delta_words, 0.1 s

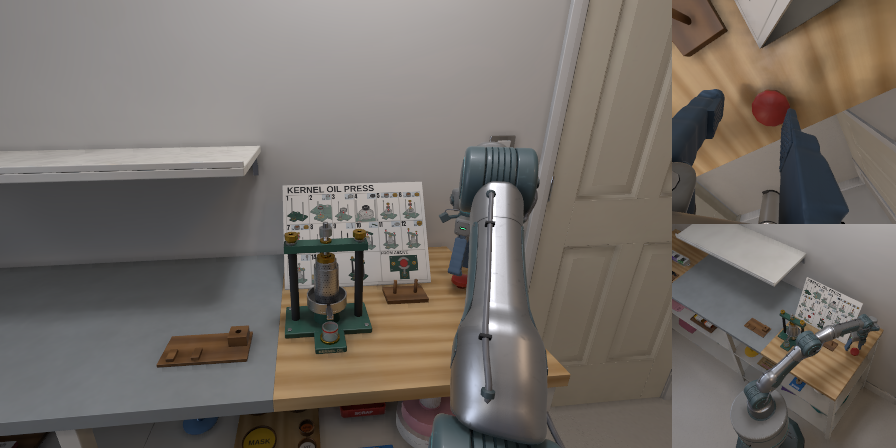R 363 453 892, -1 100 -1, 63 1 77, 69. Base. Camera 515, 0 35 94, 100 1 0

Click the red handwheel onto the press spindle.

R right 12 down 12 away 6 tipaway 0 B500500500
